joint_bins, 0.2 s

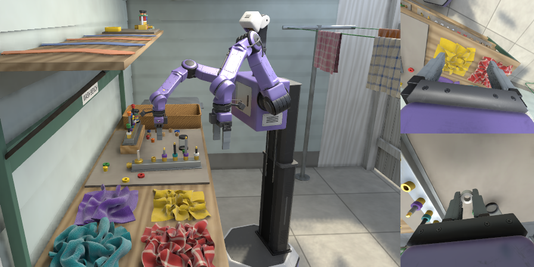R joints 110 30 55 88 86 79 38, 550 -153 122, 0 -1 -100, -19 -98 1, 25. L joints 157 -14 -42 112 49 -73 -31, 405 426 291, 0 0 -100, 0 100 0, 94. Torso joints 813. Base. Camera 823 1552 749, -27 -90 -33, -96 28 0

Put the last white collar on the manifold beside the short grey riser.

119 100 135 98 133 134 126 0 128 128 128 128 128 128 128 255 128 128 128 128
